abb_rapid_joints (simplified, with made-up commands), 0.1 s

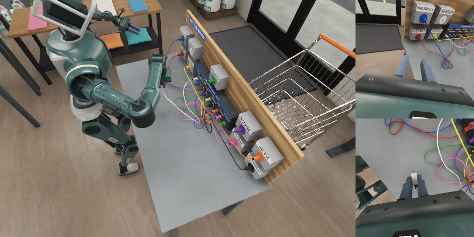R joints 105 59 -100 126 -82 74 -2, 381 -175 1046, 10 22 -97, 93 -38 1, 14. L joints 90 117 -105 131 -70 19 -34, 381 380 1049, 80 -38 -46, -43 -90 -1, 32. Torso joints 439. Base. Camera 190 -927 1824, 20 54 -82, 94 -35 1
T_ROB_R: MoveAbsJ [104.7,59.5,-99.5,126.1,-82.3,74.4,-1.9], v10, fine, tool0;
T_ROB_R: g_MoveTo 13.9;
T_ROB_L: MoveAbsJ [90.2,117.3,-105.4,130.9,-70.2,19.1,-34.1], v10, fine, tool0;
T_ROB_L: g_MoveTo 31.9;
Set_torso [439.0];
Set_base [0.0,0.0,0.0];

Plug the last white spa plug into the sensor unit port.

T_ROB_R: MoveAbsJ [103.2,52.1,-98.3,123.4,-89.1,67.7,19.3], v400, fine, tool0;
T_ROB_R: g_MoveTo 0.0;
T_ROB_L: MoveAbsJ [90.2,117.4,-105.5,130.8,-70.0,19.1,-34.2], v10, fine, tool0;
Set_base [0.2,0.1,0.0];
